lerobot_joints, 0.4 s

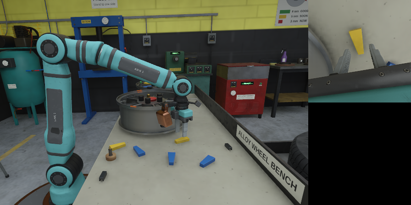R joints 60 2 111 0 67 151, 353 -510 53, 0 0 -100, -52 -85 0, 45. Base. Camera -382 -809 435, 82 49 -28, 51 -86 -3
{"j1.pos": 60.2, "j2.pos": 1.8, "j3.pos": 111.4, "j4.pos": 0.0, "j5.pos": 66.9, "j6.pos": 151.3, "grip.pos": 41, "forward.pos": 0.0, "left.pos": 0.0, "turn_left.pos": 0.0}

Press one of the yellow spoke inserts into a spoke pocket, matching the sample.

{"j1.pos": 60.0, "j2.pos": 2.5, "j3.pos": 113.1, "j4.pos": 0.0, "j5.pos": 64.5, "j6.pos": 151.5, "grip.pos": 41, "forward.pos": 0.0, "left.pos": 0.0, "turn_left.pos": 0.0}
